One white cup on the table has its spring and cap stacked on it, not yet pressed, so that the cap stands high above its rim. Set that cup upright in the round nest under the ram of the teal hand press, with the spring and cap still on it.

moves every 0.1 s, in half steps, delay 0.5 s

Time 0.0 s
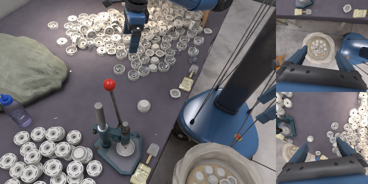C554 R499626394489599496478502598094e576594422 L604635332463593491547526584094e693599375

hold
R503504495499498504500
R511514490495496509497
R519526481492494515500
R526538472490492524500
R529544465489490530500
R531546463487490530496
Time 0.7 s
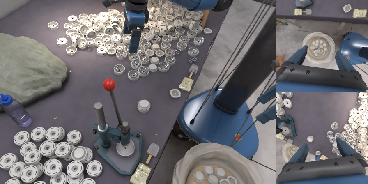C554 R499626393488599495478502597094e577594422 L604635332463593491547526584094e693599375

R533548462487490530500
R531550463487490532500
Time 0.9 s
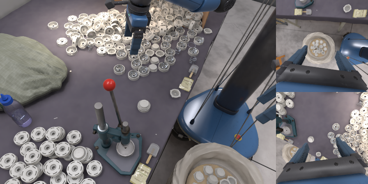C554 R502630390480598491475504597091e582596424 L603635332463593491547526584094e693599375

R529550463489490534500
R528550461489490534495
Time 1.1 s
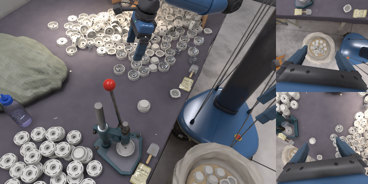C554 R505635386470594486470505595087e591598426 L604635332463593491547526584094e693599375

R528550461489490532500
R528550461489492532500
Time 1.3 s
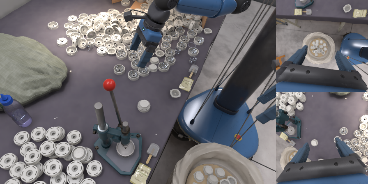C554 R508639383462591482467506594087e600599430 L604635332463593491547526584094e693599375

R525544464491494530500
R519538469492494526500
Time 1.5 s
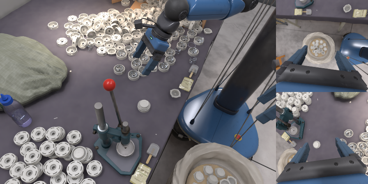C554 R511645379452584476463505593087e608600434 L604635332463593491547526584094e693599375

R514528475495494519500
R510520484496496513500
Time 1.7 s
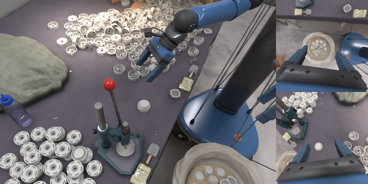C554 R514650375443577471459504591082e613599438 L604635332463593491547526584094e693599375

R505510491497498507500
hold
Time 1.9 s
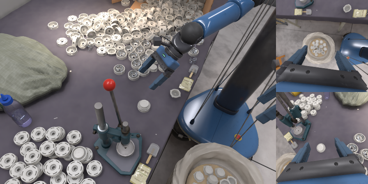C554 R517655371435569467457502590082e615599441 L604635332463593491547526584094e693599375

hold
hold
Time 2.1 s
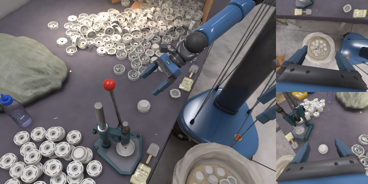C554 R518659368431563464454500589082e615599442 L604635332463593491547526584094e693599375

R500504500 L500504500
R500518500e500518500 L500518500e500518500
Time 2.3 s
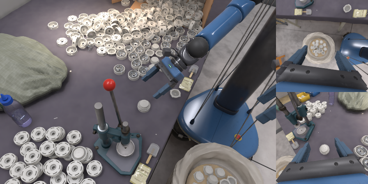C554 R519660367429560463454500589082e615599442 L604635332463593491547526584094e693599375

R500536500e500536500 L500534500e500536500
R500548500e500544498 L500546500e502544500
R500548500e498542498 L500548500e502542502
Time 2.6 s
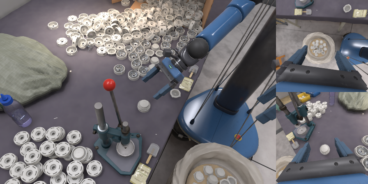C554 R519660367429560463454500589082e614599442 L604635332463593491547526584094e693599375

R500546500e498542498 L500546500e502540502
R500540500e500540500 L500540500e500540500
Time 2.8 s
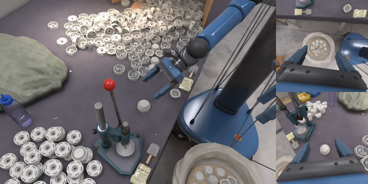C554 R519661367429560463454500589082e614600442 L604636332463593491547526584094e693601375

R500532500e500540502 L500534500e498540500
R500520500e503536504 L500522500e498536498
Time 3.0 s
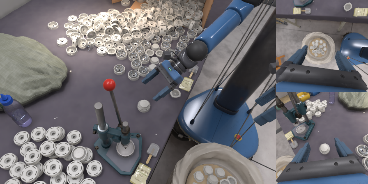C554 R519666367429560463454500589082e614605442 L604641332463593491547526584094e693606375

hold
hold
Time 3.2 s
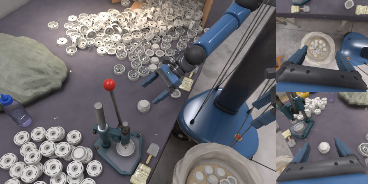C554 R519671367429560463454500589082e614609441 L604646332463593491547526584094e693610375

hold
hold
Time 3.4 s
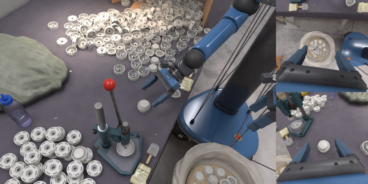C554 R519676367429560463454500589082e614614442 L604651332463593491547526584094e693615375

hold
R489514496500500500497
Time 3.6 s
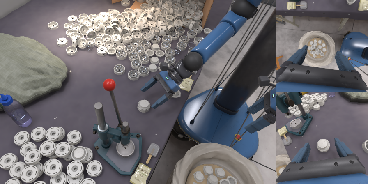C554 R519677367429560463454500589082e614616442 L604653332463593491547526584094e693617375

R480528489500500502494
R478532487 L500500500
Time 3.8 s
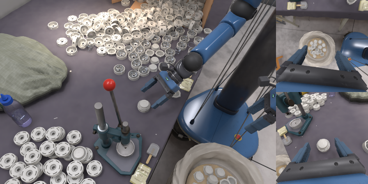C554 R519677367429560463454500589082e614616442 L604652332463593491547527584094e693617375

R482532491502500500495
R489526496
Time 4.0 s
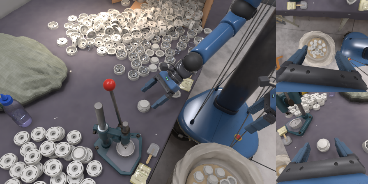C554 R519678367429560463454500589082e614616442 L604652332463593491547527584094e693617375

R493516497500500500475
R498508500
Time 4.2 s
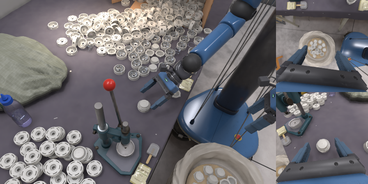C554 R517680366429560463454500589080e612617439 L604652332463593491547526584094e693617375

R500504500
hold
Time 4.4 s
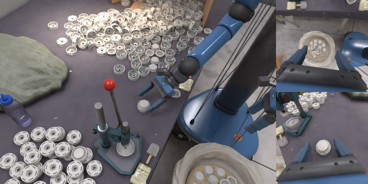C554 R515684365429560463454499589075e610617437 L604652332463593491547526584094e693617375

hold
R502490500
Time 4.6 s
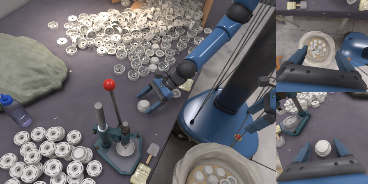C554 R514686364429560463454499589061e608617436 L604652332463593491547526584094e693617375

R500474498
R498452490
